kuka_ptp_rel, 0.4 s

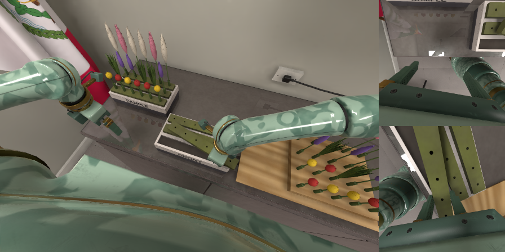R joints 86 13 -117 115 83 -82 59, 326 -17 118, 14 4 -99, 96 -23 13, 38. L joints -35 76 24 139 100 -101 59, 276 373 203, 6 -1 -100, -24 -97 0, 110. Torso joints 385. Base. Camera 114 21 640, 48 16 -86, 31 -95 0

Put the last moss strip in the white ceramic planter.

R: PTP_REL {A1 -1.01, A2 -5.23, A3 -0.05, A4 -4.02, A5 0.34, A6 -0.12, A7 -8.79}
R: GRIP(29.8)
L: PTP_REL {A1 0.03, A2 0.08, A3 -0.05, A4 0.03, A5 -0.01, A6 0.04, A7 0.06}
